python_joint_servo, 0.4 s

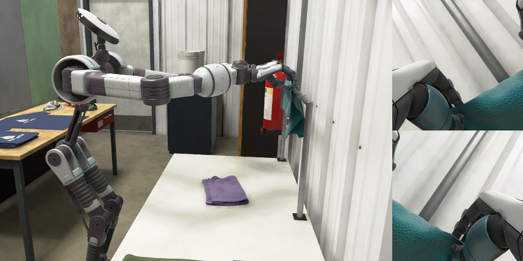R joints 110 27 -83 73 6 -46 80, 1072 -88 1275, 77 1 -64, 64 0 77, 7, tips 22 47 151, 30 75 154, 6 74 153. L joints 99 26 -63 74 3 -47 63, 1070 111 1275, 77 1 -64, -64 -1 -77, 7, tips 22 -47 151, 30 -75 154, 6 -76 154. Torso joints 488. Base. Camera 857 -1805 1502, -13 96 -26, 99 14 0
right.servo_j([1.922, 0.479, -1.451, 1.277, 0.102, -0.795, 1.396])
right.gripper.move(0.007)
right.move_thumb(0.022, 0.047, 0.151)
right.move_index(0.030, 0.075, 0.154)
right.move_middle(0.006, 0.074, 0.153)
left.servo_j([1.721, 0.452, -1.091, 1.292, 0.052, -0.824, 1.106])
left.gripper.move(0.007)
left.move_thumb(0.022, -0.047, 0.151)
left.move_index(0.030, -0.075, 0.154)
left.move_middle(0.006, -0.076, 0.154)
torso.move(0.488)
base.move(0.000, 0.000, 0.000)

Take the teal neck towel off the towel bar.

right.servo_j([1.937, 0.489, -1.467, 1.299, 0.118, -0.808, 1.399])
right.gripper.move(0.000)
right.move_thumb(0.022, 0.051, 0.150)
right.move_index(0.030, 0.069, 0.152)
right.move_middle(0.006, 0.072, 0.152)
left.servo_j([1.722, 0.462, -1.089, 1.316, 0.062, -0.842, 1.097])
left.gripper.move(0.000)
left.move_thumb(0.022, -0.050, 0.150)
left.move_index(0.029, -0.066, 0.152)
left.move_middle(0.006, -0.072, 0.153)
